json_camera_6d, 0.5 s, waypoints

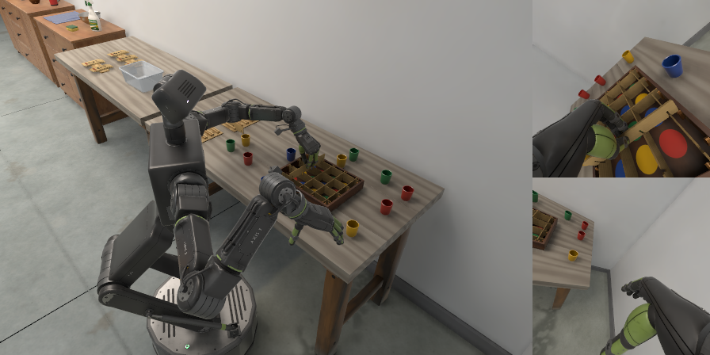R 124 158 967, 0 79 62, 98 -13 17, 96, tips 15 -12 123, 21 106 124, 4 106 125, -13 107 122, -28 104 102. L 178 -57 1588, 6 78 62, -68 -42 60, 0, tips 15 -40 124, 24 -52 125, 5 -53 125, -10 -43 56, -22 -42 51. Base. Camera 1012, 0 -79 -62
{"right": {"position": [0.124, 0.158, 0.967], "rotation": [-0.216, -0.602, 0.769, 0.976, -0.135, 0.168], "gripper": 0.096, "thumb": [0.015, -0.012, 0.123], "index": [0.021, 0.106, 0.124], "middle": [0.004, 0.106, 0.125], "ring": [-0.013, 0.107, 0.122], "little": [-0.028, 0.104, 0.102]}, "left": {"position": [0.178, -0.057, 1.588], "rotation": [-0.732, 0.460, -0.503, -0.679, -0.424, 0.599], "gripper": 0.000, "thumb": [0.015, -0.040, 0.124], "index": [0.024, -0.052, 0.125], "middle": [0.005, -0.053, 0.125], "ring": [-0.010, -0.043, 0.056], "little": [-0.022, -0.042, 0.051]}, "base": [0.000, 0.000, 0.000]}

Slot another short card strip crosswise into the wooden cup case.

{"right": {"position": [0.124, 0.158, 0.967], "rotation": [-0.216, -0.602, 0.769, 0.976, -0.135, 0.168], "gripper": 0.096, "thumb": [0.015, -0.012, 0.123], "index": [0.021, 0.106, 0.124], "middle": [0.004, 0.106, 0.125], "ring": [-0.013, 0.107, 0.122], "little": [-0.028, 0.104, 0.102]}, "left": {"position": [0.177, -0.044, 1.599], "rotation": [-0.731, 0.439, -0.523, -0.682, -0.426, 0.595], "gripper": 0.000, "thumb": [0.017, -0.056, 0.117], "index": [0.022, -0.044, 0.122], "middle": [0.005, -0.045, 0.121], "ring": [-0.010, -0.043, 0.056], "little": [-0.022, -0.042, 0.051]}, "base": [0.000, 0.000, 0.000]}
